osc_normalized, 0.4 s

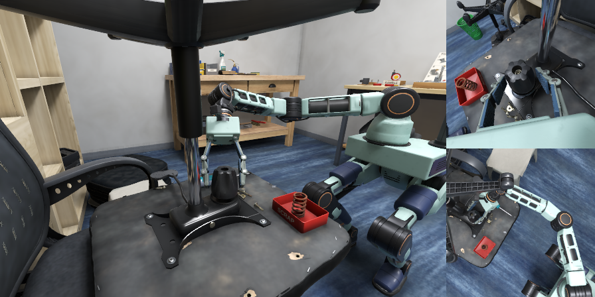R 707 -42 628, 31 66 -68, 91 -41 1, 77. Base. Camera 942 390 886, -45 -83 -33, -88 47 0

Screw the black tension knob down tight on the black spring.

[0.000, 0.000, 0.000, 0.000, 0.000, 0.000, 0.46, 0.000, 0.000, 0.000]
